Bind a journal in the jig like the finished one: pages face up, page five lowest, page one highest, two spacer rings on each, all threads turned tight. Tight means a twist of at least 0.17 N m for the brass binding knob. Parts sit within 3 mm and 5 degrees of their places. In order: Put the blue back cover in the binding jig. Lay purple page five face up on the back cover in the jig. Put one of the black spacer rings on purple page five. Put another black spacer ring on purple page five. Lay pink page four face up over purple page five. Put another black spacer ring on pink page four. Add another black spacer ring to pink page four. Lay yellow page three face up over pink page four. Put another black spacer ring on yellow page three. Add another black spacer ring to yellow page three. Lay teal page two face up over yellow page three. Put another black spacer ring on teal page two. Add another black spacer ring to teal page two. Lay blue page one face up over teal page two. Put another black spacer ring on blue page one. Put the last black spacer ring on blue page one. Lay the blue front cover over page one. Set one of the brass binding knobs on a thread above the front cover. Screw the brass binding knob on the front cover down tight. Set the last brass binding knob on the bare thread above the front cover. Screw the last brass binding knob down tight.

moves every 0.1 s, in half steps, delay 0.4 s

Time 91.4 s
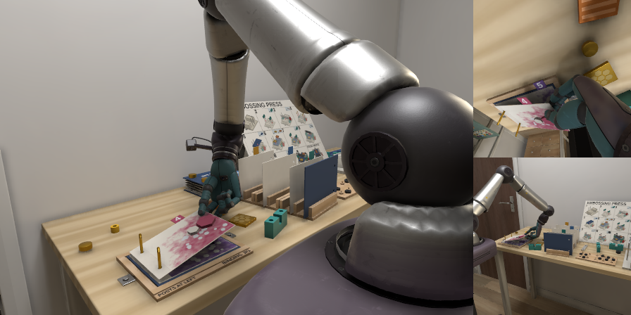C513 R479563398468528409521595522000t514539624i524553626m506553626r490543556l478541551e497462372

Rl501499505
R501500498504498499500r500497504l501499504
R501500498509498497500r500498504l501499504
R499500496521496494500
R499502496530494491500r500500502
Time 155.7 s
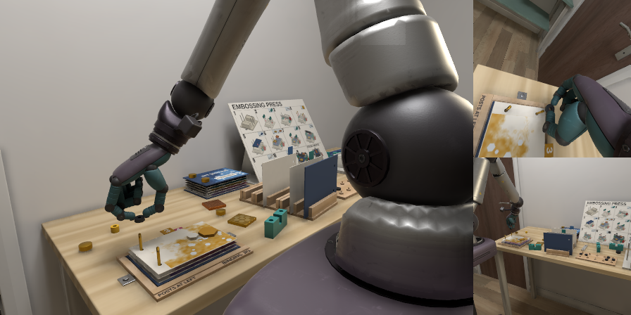C513 R453556375500600500406500465004t518532607i519559608m506543568r490541561l478540555e522437352

hold
R502498501
R502498501500498500500
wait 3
R502510501494500500500
R501522503490500499500
R501532504488500498500
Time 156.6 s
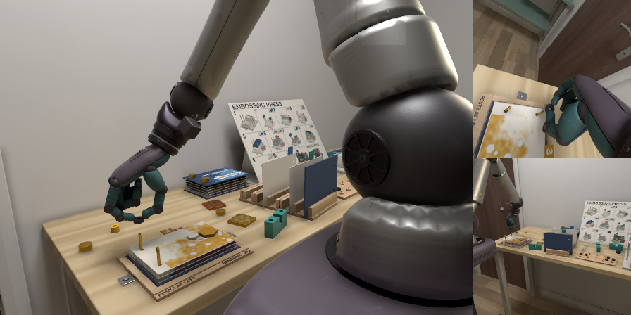C513 R453556375500600500407500464004t518532607i519559608m506543568r490541561l478540555e522438352

R501536503
R502536501496500499500
R503536499
R503540499
R503540499
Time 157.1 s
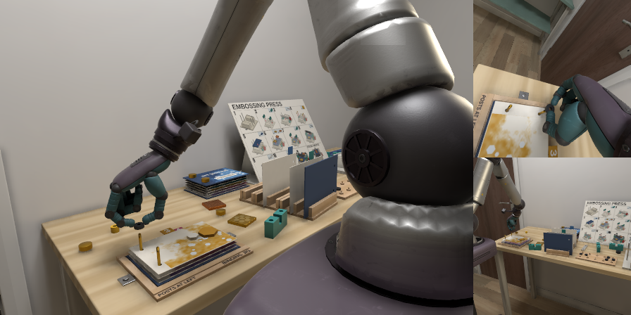C513 R453560375501600494407499464004t518532607i519559608m506543568r490541561l478540555e521440356

R503532499
hold
hold
hold
hold
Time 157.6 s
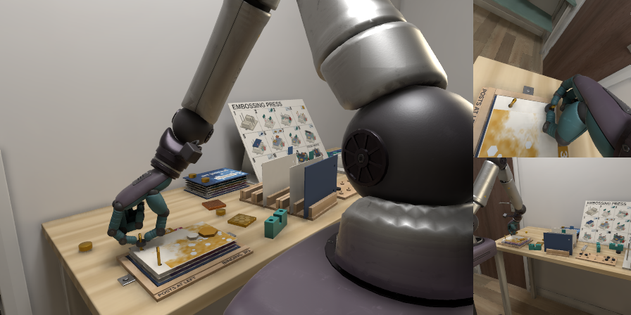C513 R453568375501600493407499464004t518533607i519559608m506543568r490541561l478540555e519444363

Rt500501499i500498499
R500498500t500501500i500499500
Rt500498500i500502500
Rt500495500i500505500
Rt500495501i499507500m500500502r500500501l500500501
Rt500497500m500500504r500500502l500500502
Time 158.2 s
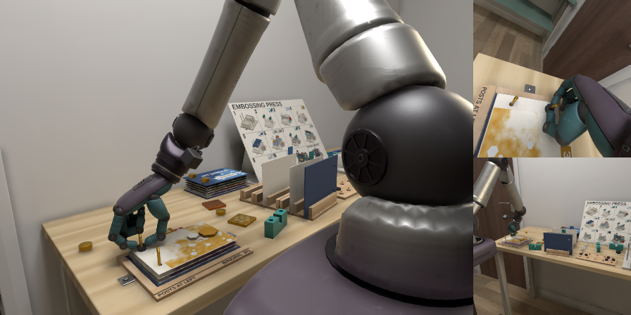C513 R453570375501600494407499464004t518533607i518559608m506543568r490541561l478540555e518446365

Rm500500504r500499503
Rm500500503r500499503l500500502
R503486499m500500502
R503464499r500500502l500500502
R509444505500502500500
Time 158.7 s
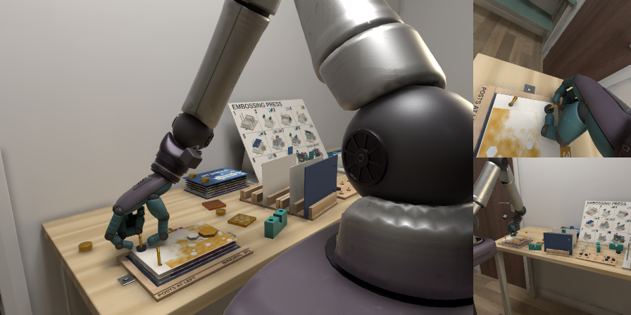C513 R453570375501600494407499464012t518528607i518566608m506543571r490541562l478540556e518446365

R520432517500506500500l501499502
R541434536499512502500l501499501
R566440558499518502500
R587448577497522501500
R597452587497524501500
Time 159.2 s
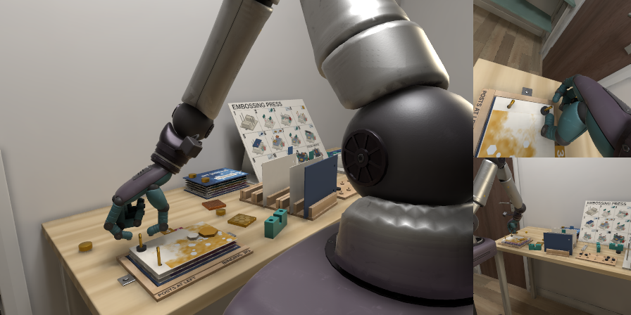C513 R454564376501600494407499465012t518527607i518567608m506543574r490540566l478540559e519443361

R600456590497526501500
R602458588500526500500
R602458588500528500500
R603458586500528500500e522496490
R605458587500528500500
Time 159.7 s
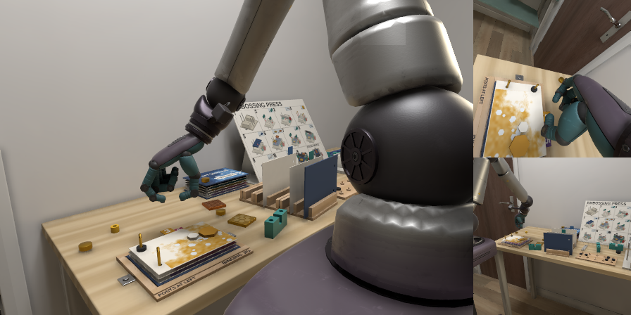C513 R468552389499600493402498478012t518527607i518567608m506543574r490540566l479539560e528437354

R606460585502528501500
R606462583504528501500
R607462581504530499500
R607464581507530498500
R607464581508530494500
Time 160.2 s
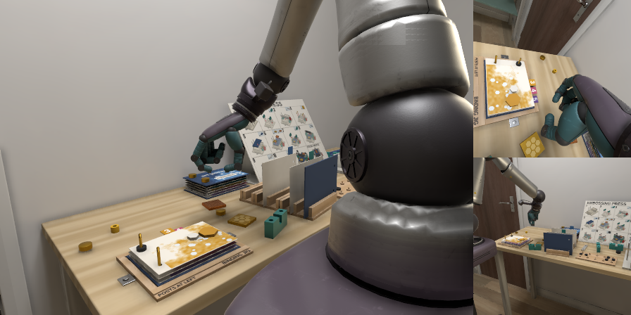C513 R490543408497600493400497498012t518527607i518567608m506543574r490540566l479539560e534436351

R604466584510530495500
R603468586511528493500
R600472590511528493500
R602474590509528492500
R602482590508528494500
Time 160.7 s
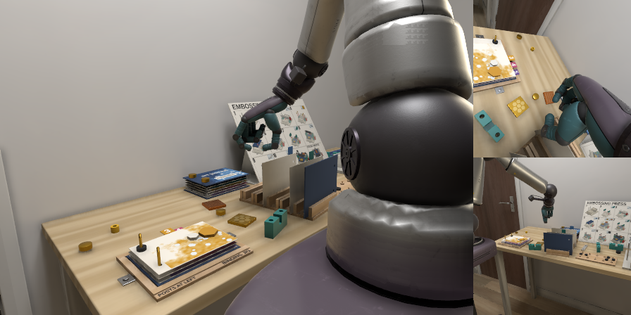C513 R512536426497600498402498519012t518527607i518567608m506543574r490540566l479539560e539436352

R604490589508530494500
R606506585508530496500
R607520581505532497500
R606542570504532499500
R603562559502532501500
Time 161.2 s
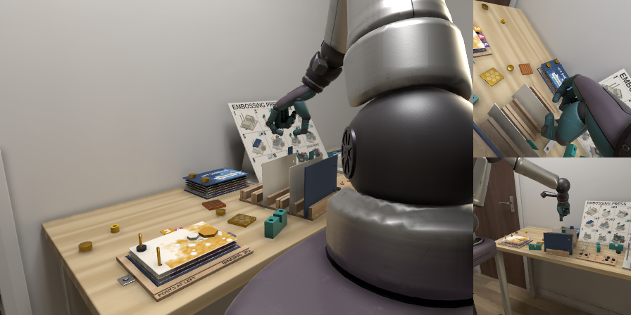C513 R533531446502600504408500539012t518527607i518567608m506543574r490540566l479539560e543439358

R598582543499530502500
R589598530497530503500e537558557
R578608518494528506500
R569614509494524506500
R554606502494520505500
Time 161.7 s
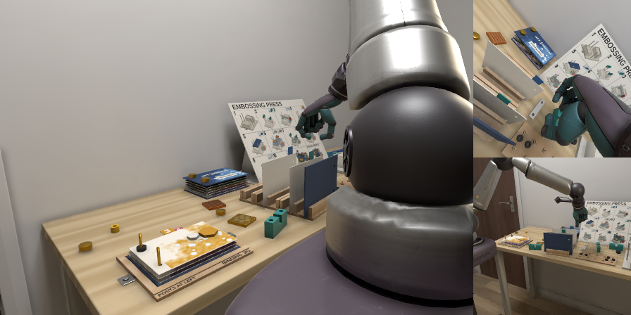C513 R558540463504600505421500561012t518527607i518567608m506543574r490540566l479539560e552450372

R536590499497514503500
R518562497
hold
hold
R501502498
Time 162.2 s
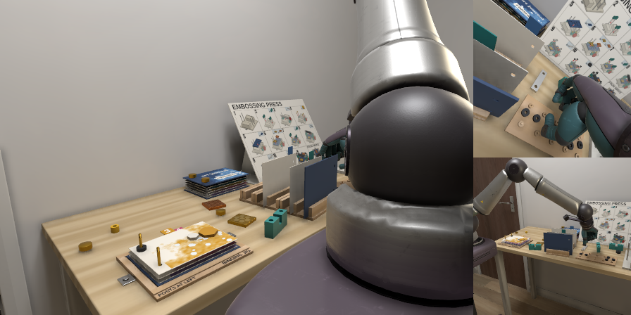C513 R571561465500600500431500573012t518527607i518567608m506543574r490540566l479539560e559460380

hold
hold
hold
hold
R497496497
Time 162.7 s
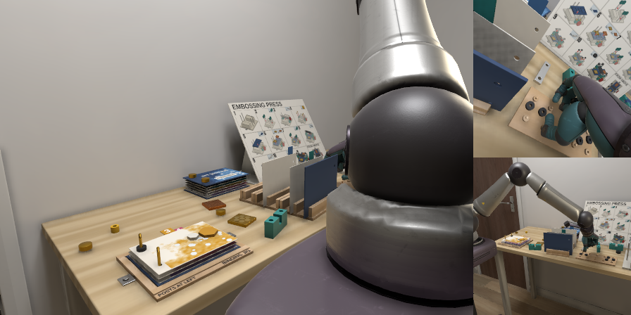C513 R572567465500600500433500574012t518527607i518567608m506543574r490540566l479539560e561464383

R497496495
hold
hold
R499498497
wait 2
R501510498
R501524498
R501532498
R501532498
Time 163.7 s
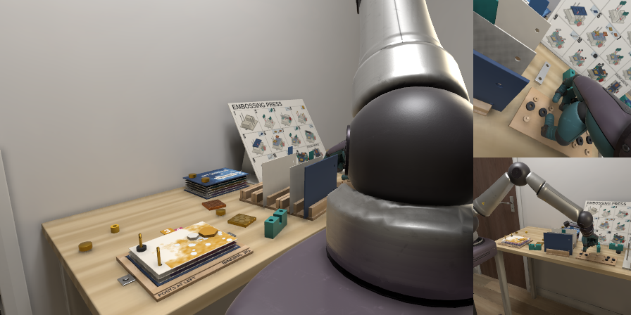C513 R572567465500600500433500574012t518527607i518567608m506543574r490540566l479539560e561464382

R501528496
R501524496
hold
R499506497
hold
